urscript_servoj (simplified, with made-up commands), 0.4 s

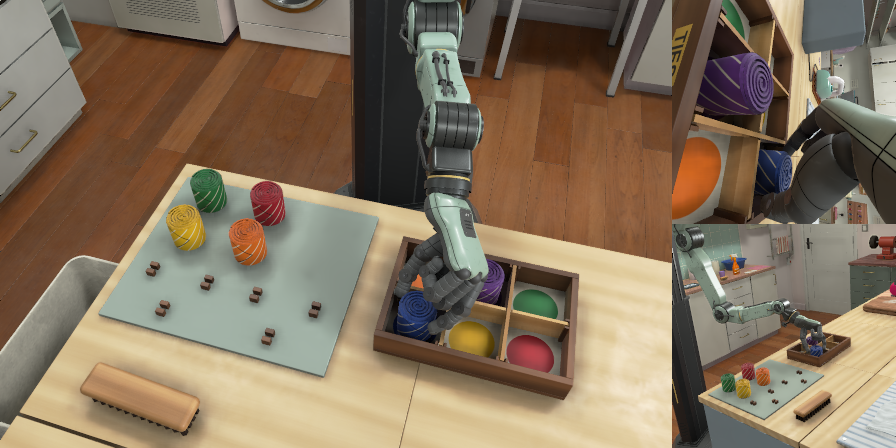R joints 10 15 90 -6 -51 -50, 727 -152 66, 30 -60 -74, 90 45 0, 37, tips 20 18 149, 19 93 150, 8 54 75, -14 51 67. Torso joints 747. Camera 1175 -313 801, -64 6 -76, 13 99 -3
servoj([0.1710, 0.2624, 1.5638, -0.0966, -0.8908, -0.8661])
rq_move(173)
set_thumb([0.020, 0.018, 0.149])
set_index([0.019, 0.093, 0.150])
set_middle([0.008, 0.054, 0.075])
set_ring([-0.014, 0.051, 0.067])
set_torso([0.747])

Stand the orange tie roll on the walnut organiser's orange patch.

servoj([0.1726, 0.2669, 1.5981, -0.0920, -0.9290, -0.8726])
rq_move(159)
set_thumb([0.020, 0.012, 0.149])
set_index([0.019, 0.100, 0.150])
set_middle([0.008, 0.052, 0.085])
set_ring([-0.014, 0.050, 0.075])
